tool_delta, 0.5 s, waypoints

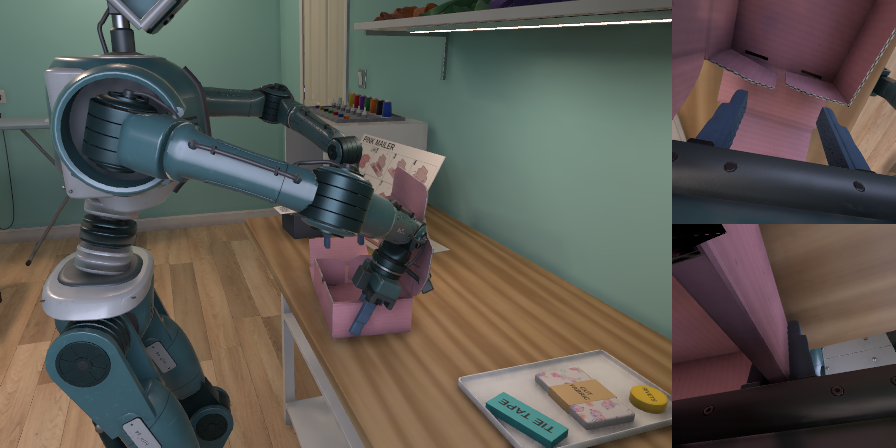R 42 507 930, -44 90 -8, 20 1 -98, 10. L 23 423 1176, 1 100 0, -96 1 -29, 69. Base. Camera 530, 0 31 95, 100 -1 0

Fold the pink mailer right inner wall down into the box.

R500498501500497501499 L440502481493505431465 B500500500
